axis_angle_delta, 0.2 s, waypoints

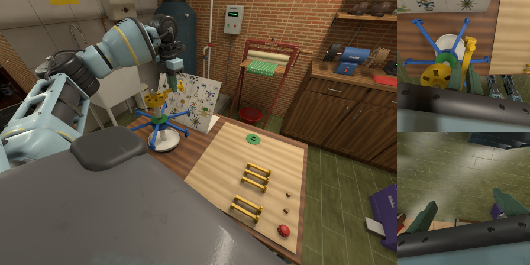R 366 -403 1198, 1 1 -100, 86 51 1, 110. L 482 496 1138, 1 -1 -100, -10 -99 1, 11. Base. Head 39 44. Camera 107 52 1424, 56 46 -69, 63 -78 0

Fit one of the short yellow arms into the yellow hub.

right position: 0.0 0.0 0.0
left position: 0.4 4.5 1.7; rotation: 0.02 0.02 1.00 7.5; gripper: 0.0
head: -0.1 -0.1
